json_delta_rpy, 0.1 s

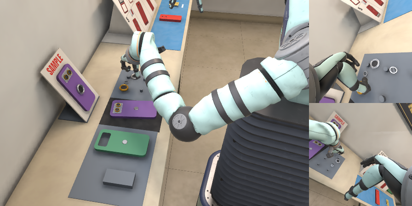R 407 -35 272, 0 0 -100, 100 0 0, 81, tips 13 -10 103, 18 89 104, 3 89 105. L 566 88 43, -1 -1 -100, -89 45 1, 25, tips 13 -14 91, 13 -65 91, 6 -37 62. Camera 209 797 660, 25 -67 -70, -94 -35 0

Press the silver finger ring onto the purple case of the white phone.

{"right": {"position": {"x": 0.0, "y": -0.3, "z": 0.0}}, "left": {"position": {"x": 0.7, "y": -12.2, "z": -3.8}, "rotation": {"roll": 0.2, "pitch": -0.1, "yaw": -3.8}, "grip": 0.31}}
